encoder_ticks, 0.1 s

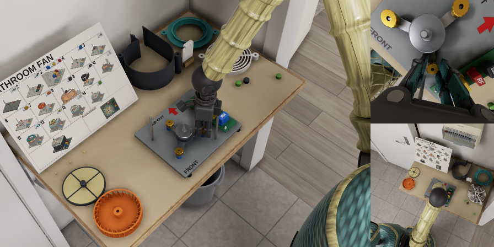R joints 145 19 1 127 -45 -23 11, 580 -300 915, 1 0 -100, 36 -93 0, 27. Torso joints 648. Base. Camera 242 423 2008, 29 -52 -80, -87 -49 0
3696,2265,2061,3487,1535,1785,2176,27,648,0,0,2048

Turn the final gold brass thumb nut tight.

3694,2315,2090,3489,1433,1748,2035,0,648,0,0,2048
